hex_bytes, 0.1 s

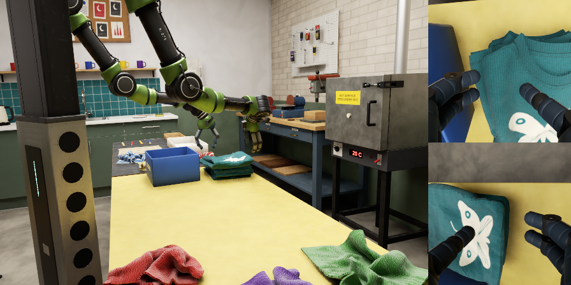R 157 263 1417, 2 92 40, 38 36 -85, 56, tips 0 -37 146, 12 36 147, -12 36 147. L -47 290 1592, 0 100 0, 99 0 12, 45, tips 0 32 145, 12 -30 146, -12 -30 146. Base. Camera 1227, -1 17 99, 100 4 0

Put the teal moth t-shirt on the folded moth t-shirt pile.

8008008008008008008E28008008008008008008008008007FC8028388027FF7F0A4C800800800800800800800800800800800800
